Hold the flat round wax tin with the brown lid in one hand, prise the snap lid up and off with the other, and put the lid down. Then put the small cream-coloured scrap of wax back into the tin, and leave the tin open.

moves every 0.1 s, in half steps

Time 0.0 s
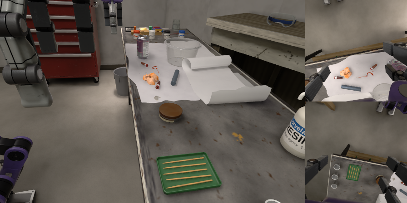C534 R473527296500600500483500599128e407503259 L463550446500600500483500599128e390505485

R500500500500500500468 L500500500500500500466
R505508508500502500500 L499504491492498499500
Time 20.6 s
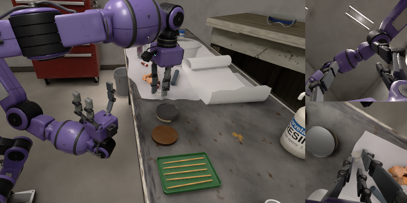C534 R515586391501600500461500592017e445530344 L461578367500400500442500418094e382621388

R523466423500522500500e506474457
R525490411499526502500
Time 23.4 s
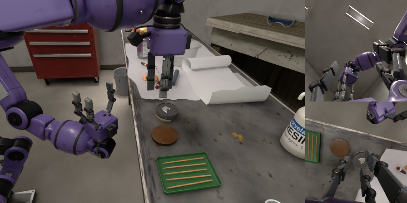C534 R510567359501600500482500598034e442515310 L461579367500400500442500418094e382621388

R500500500
hold
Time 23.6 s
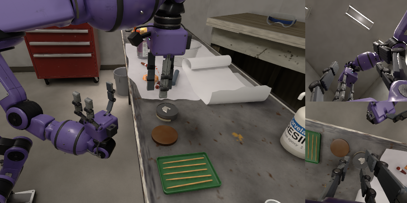C534 R510567359500600500482500598034e442515310 L461579367500400500442500418094e382621388

hold
hold
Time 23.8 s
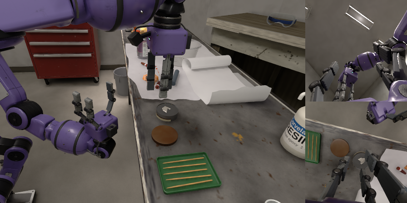C534 R510567359500600500482500598034e442515310 L461578367500400500442500418094e382621388

hold
hold
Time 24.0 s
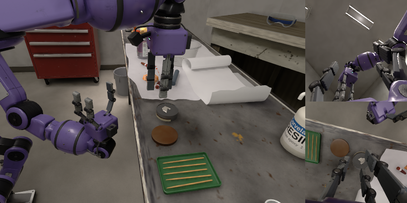C534 R510567359500600500482500598034e442515310 L461579367500400500442500418094e382621388

hold
hold
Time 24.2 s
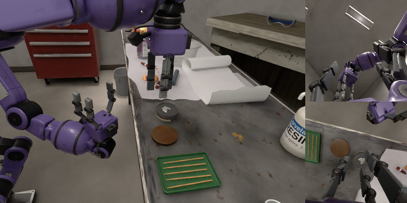C534 R510567359500600500482500598034e442515310 L461578367500400500442500418094e382621388

done
